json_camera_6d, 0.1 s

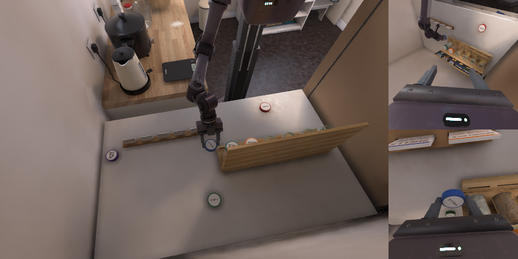R 77 67 868, 11 84 53, 99 -16 5, 58. L 441 -446 600, -37 83 43, 84 10 53, 80. Base. Camera 862, -4 -49 -87
{"right": {"position": [0.077, 0.067, 0.868], "rotation": [-0.123, -0.519, 0.846, 0.986, -0.160, 0.046], "gripper": 0.058}, "left": {"position": [0.441, -0.446, 0.600], "rotation": [-0.391, -0.553, 0.736, 0.845, 0.102, 0.525], "gripper": 0.080}, "base": [0.000, 0.000, 0.000]}

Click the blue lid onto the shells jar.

{"right": {"position": [0.118, 0.035, 0.855], "rotation": [-0.124, -0.522, 0.844, 0.986, -0.163, 0.044], "gripper": 0.048}, "left": {"position": [0.441, -0.446, 0.600], "rotation": [-0.391, -0.553, 0.735, 0.845, 0.101, 0.526], "gripper": 0.080}, "base": [0.000, 0.000, 0.000]}
